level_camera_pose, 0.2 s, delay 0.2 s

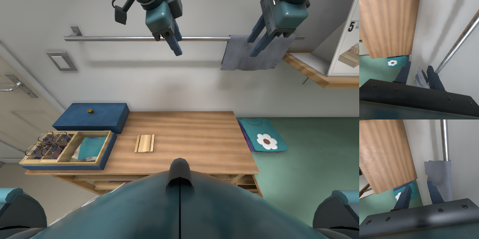R 220 117 402, -3 89 46, 0 -46 89, 42. L -5 115 407, 38 82 44, 0 -47 88, 42. Base. Head 0 48. Camera 557, 0 74 67, 100 0 0
R555529350497589546500454589042 L499529352538582544500453588042 B500500500 E500500

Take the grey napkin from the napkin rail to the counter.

B500484499
